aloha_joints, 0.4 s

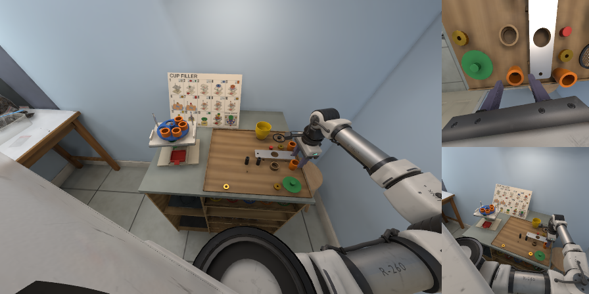R joints 63 95 -92 100 -86 86 -81, 746 -114 875, 1 0 -100, 88 47 1, 53. Torso joints 608. Base. Camera 242 33 1398, 61 28 -74, 41 -91 0
[1.093, 1.652, -1.614, 1.743, -1.500, 1.507, -1.411, 0.48, 0.608, 0.000, 0.000, 0.000]

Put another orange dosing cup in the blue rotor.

[1.087, 1.640, -1.632, 1.739, -1.512, 1.500, -1.409, 0.48, 0.608, 0.000, 0.000, 0.000]
